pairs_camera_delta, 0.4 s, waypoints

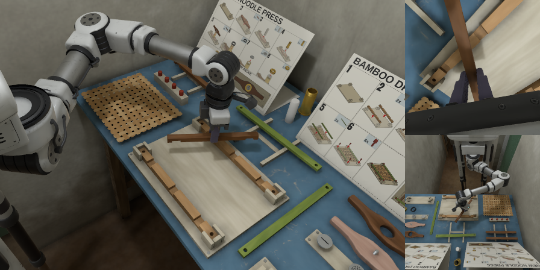R 31 0 926, -7 70 71, 11 72 -69, 17. Base. Camera 739, 7 -70 -71

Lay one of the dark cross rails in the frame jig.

position x=+40 y=+108 z=-91 rotation rx=+1.3 ry=-17.2 rz=-17.8 grip=-16 | base forward=+0 left=+0 turn_left=+0.0
